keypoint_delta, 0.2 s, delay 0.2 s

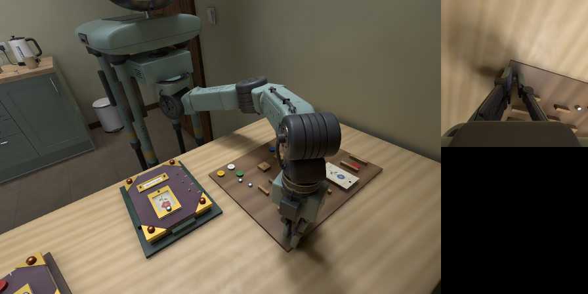R 112 438 279, 0 100 0, -79 0 62, 9. Base. Camera 1324, -6 58 81, 100 10 0

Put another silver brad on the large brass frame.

R493484503492500506507500495 B500500500
